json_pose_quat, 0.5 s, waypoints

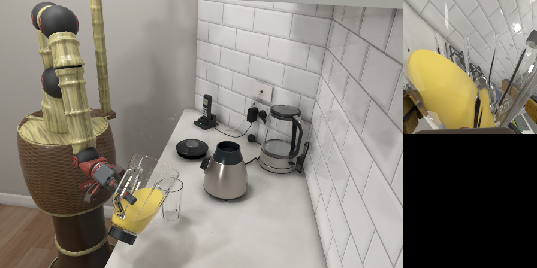R 664 12 168, 97 20 -16, 25 -56 79, 122. Camera 1324 -315 763, -71 55 -45, 60 80 4
{"arm": {"position": [0.664, 0.012, 0.168], "rotation": [0.228, 0.642, 0.410, 0.607], "gripper": 0.122}}

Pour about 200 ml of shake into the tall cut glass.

{"arm": {"position": [0.664, 0.020, 0.170], "rotation": [0.274, 0.615, 0.440, 0.595], "gripper": 0.112}}
